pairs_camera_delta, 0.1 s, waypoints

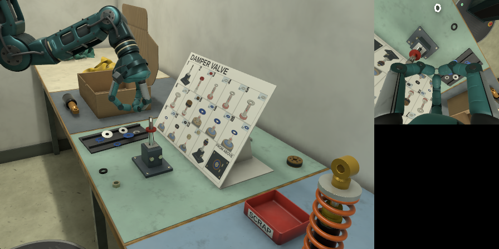R -150 -39 878, -3 91 42, -74 -30 60, 10, tips 0 -13 136, 11 6 136, -13 7 136. Base. Camera 501, 3 -91 -42

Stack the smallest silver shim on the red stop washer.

position x=+43 y=+0 z=-26 rotation rx=-0.1 ry=-2.9 rz=-1.6 grip=-10 thumb thumb_x=+0 thumb_y=+3 thumb_z=-2 index index_x=-3 index_y=-2 index_z=-3 middle middle_x=+3 middle_y=-3 middle_z=-3
